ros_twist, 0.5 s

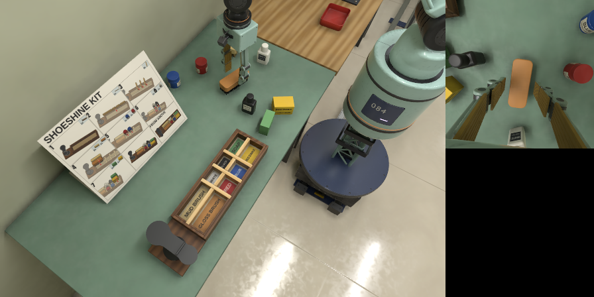R 332 -547 897, 0 0 -100, -27 -96 0, 72. Camera 1062 -119 1814, -40 -27 -88, -55 83 0

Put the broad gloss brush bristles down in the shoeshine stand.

twist: {linear: {x: 0.000, y: 0.000, z: -0.030}, angular: {x: 0.00, y: 0.00, z: 0.01}}
gripper: {position: 0.072}
